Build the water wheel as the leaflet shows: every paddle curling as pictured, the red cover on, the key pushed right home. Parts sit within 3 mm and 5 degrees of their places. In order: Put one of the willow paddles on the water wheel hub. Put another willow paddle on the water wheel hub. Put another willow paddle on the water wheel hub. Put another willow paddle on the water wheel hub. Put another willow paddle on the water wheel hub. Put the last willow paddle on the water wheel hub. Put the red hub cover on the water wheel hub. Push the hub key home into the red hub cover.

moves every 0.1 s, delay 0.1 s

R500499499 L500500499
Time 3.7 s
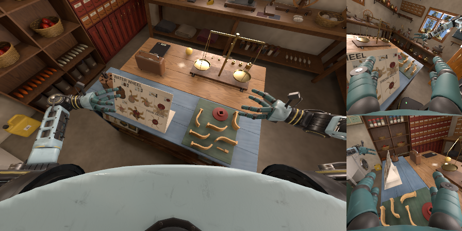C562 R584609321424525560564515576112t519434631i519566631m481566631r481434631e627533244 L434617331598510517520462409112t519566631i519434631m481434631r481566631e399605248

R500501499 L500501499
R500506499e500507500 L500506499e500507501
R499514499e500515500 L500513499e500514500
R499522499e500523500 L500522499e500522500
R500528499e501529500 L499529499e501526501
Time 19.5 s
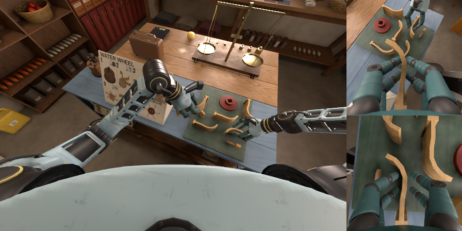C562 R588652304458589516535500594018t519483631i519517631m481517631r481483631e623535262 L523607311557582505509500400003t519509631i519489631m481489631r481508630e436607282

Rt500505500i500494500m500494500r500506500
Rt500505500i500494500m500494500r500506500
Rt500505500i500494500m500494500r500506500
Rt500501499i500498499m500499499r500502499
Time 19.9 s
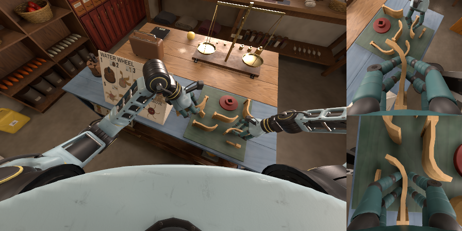C562 R588652304457589516535500594007t519488631i519512632m481511632r481488632e623535262 L523607311557582505509500400003t519509631i519489631m481489631r481508630e436607282

Rt500509496i500485493m500486493r500515493
Rt500517491i500472484m500473484r500527484
Rt500523486i500465476m500466477r500534476
Rt500522487i500466477r500534477
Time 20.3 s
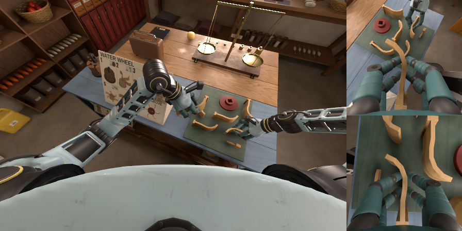C562 R588652304457589516535500594004t518490630i519510631m481509631r481490631e623535262 L523607311557582505509500400003t519509631i519489631m481489631r481508630e436607281

Rt500521488m500468478
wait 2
R499489499 Lt499478488i501535476m501535476r501469479
R499479499e493479500
R499467499e487467500
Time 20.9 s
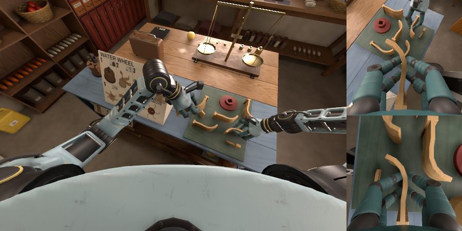C562 R588652304457589516535500594003t518491630i519510631m481509630r481490631e623535262 L523607311557582505509500400003t519509631i519489631m481489631r481508630e436607281

R499460499e483460499
R499455499e480457496
R499456499e481460492
R499468499
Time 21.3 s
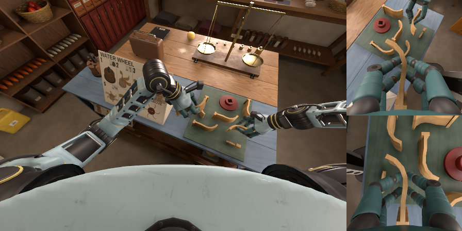C562 R588640304458589516535499594003t518491630i519510631m481509630r481490631e618523261 L523607311557582505509500400003t519509631i519489631m481489631r481508630e436607281

R499482499
hold
hold
hold
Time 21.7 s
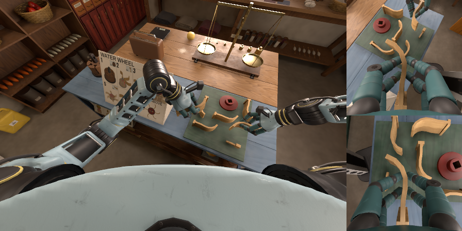C562 R588632304458589516535500594003t518491630i519510631m481509630r481490631e615516259 L523607311557582505509500400003t519509631i519489631m481489631r481508630e437607282

hold
R491495506505502504500t501520489i500466476
R484491514511504508500
R479488521516507511500
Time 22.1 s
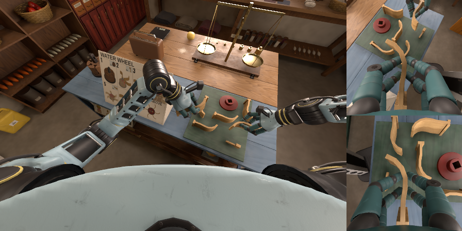C562 R588632304457589517536499593003t518491630i519510631m481509630r481490631e615516258 L523607311557582505509500400003t519509631i519489631m481489631r481508630e436607281

R479488524518509511500
R479489526518510510500
R479491527518511508500
R479492529518513507500
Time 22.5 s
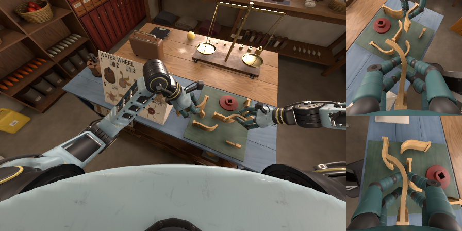C562 R581628312449578537544487589003t519491630i519510631m481509630r481490631e622524249 L523607311557582505508500400003t519509631i519489631m481489631r481508630e436607282

R480494532517514505500
R479494536516516505500
R477495540515517504500
R474494547513518504500
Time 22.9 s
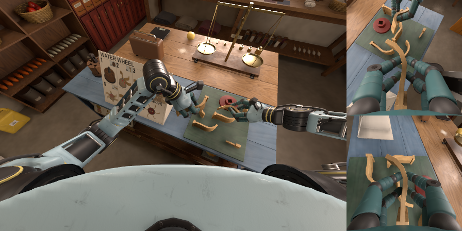C562 R575626323452566558558475577003t519491630i519510631m481509630r481490631e628538242 L523607311557582505509500400003t519509631i519489631m481489631r481508630e436607282

R471493552509519504500
R469490555504518504500
R467488555498516504500
R464486553493512505500
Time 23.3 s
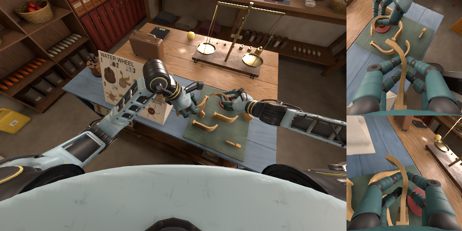C562 R567624340462556574574470561003t519491630i519510631m481509630r481490631e629560245 L523607311557582505509500400003t519509631i519489631m481489631r481508630e436607282

R460483551488508505500
R456480548485505504500 Li501535475m501535475r501469479
R454477546482503503500
R452475543480501502500
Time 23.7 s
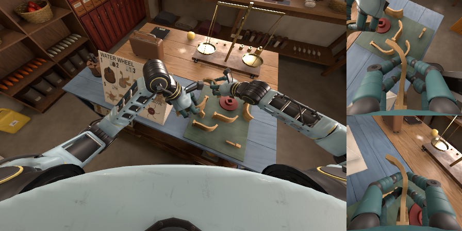C562 R555620358468562572582480554003t519491630i519510631m481509630r481490631e621581259 L523607311557582505509500400003t519509631i519489631m481489631r481508630e436607282

R451473541479500501500
R449471538479499499500
R451471534480498497500t500519490r500534477
R464477523486499497500
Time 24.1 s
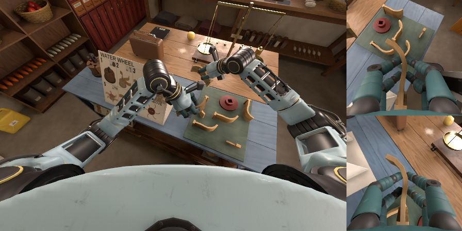C563 R540612371467576555582495556003t519491630i519510631m481509630r481490631e604586281 L523607311557582505509500400003t519509631i519490631m481489631r481508630e437607281

R480486511492499498500
hold
hold
hold
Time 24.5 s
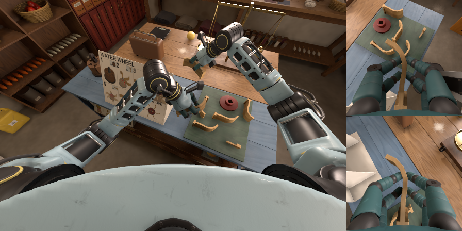C563 R532607377468584544581500558003t518491630i519510631m481509630r481490631e593581293 L523607311557582505509500400003t519509631i519490631m481489631r481508630e437607281

hold
B500502499
B501507497
B503514494
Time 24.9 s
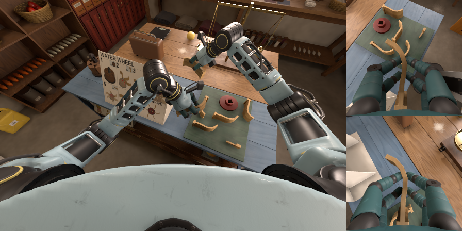C563 R531607377468584544581500558003t518491630i519510631m481509630r481490631e592581293 L523607311557582505509500400003t519509631i519490631m481489631r481508630e437607281

B505522491
B506530487
B508538484
B509545481
